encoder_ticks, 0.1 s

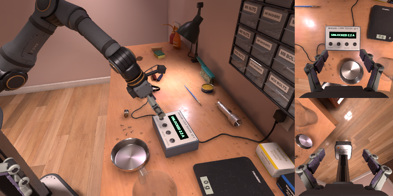R joints 112 -20 3 8 -114 22, 606 2 1124, 0 0 -100, 0 -100 0, 106. L joints -24 138 94 110 -52 73, 548 500 979, 26 35 -90, 82 -58 1, 92. Torso joints 596. Camera 871 78 1411, -53 61 -59, 78 62 -7
3324,1815,2082,2142,754,2303,106,1780,3624,3118,3294,1460,2879,92,596

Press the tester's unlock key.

3322,1815,2086,2141,753,2303,106,1783,3623,3120,3296,1456,2878,106,596
